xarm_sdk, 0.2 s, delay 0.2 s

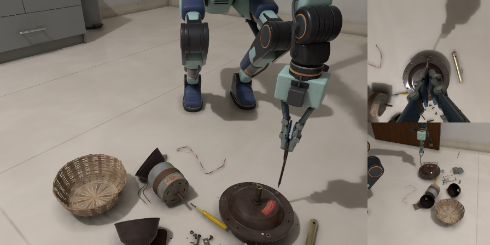R 596 41 231, -4 3 -100, 60 80 0, 4. Camera 1139 -259 636, -85 7 -53, 8 100 0
arm.set_servo_cartesian([595.8, 41.4, 230.6, -179.9, -3.1, 143.4])
arm.set_gripper_position(25)

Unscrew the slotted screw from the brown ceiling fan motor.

arm.set_servo_cartesian([587.7, 37.4, 230.8, -179.9, -2.5, 90.8])
arm.set_gripper_position(0)
